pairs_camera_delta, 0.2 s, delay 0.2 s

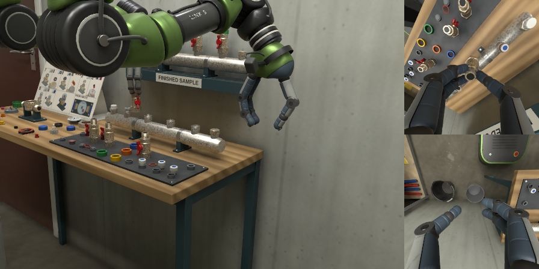R 129 -30 773, -4 96 27, -84 -18 51, 37, tips 0 -28 146, 12 27 147, -12 27 147. L -212 -147 1230, -3 97 22, 1 -22 97, 12, tips 0 15 145, 12 -14 146, -12 -13 147. Base. Camera 375, 3 -96 -28

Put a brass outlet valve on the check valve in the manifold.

R: position x=+0 y=+0 z=+0 thumb thumb_x=+0 thumb_y=+0 thumb_z=+0 index index_x=+0 index_y=+0 index_z=+0 middle middle_x=+0 middle_y=+0 middle_z=+0 | L: position x=-42 y=-30 z=+70 rotation rx=-0.7 ry=+12.4 rz=+3.5 grip=-12 thumb thumb_x=+0 thumb_y=-7 thumb_z=-2 index index_x=+0 index_y=+7 index_z=-3 middle middle_x=+0 middle_y=+9 middle_z=-4 | base forward=+0 left=+0 turn_left=+0.0
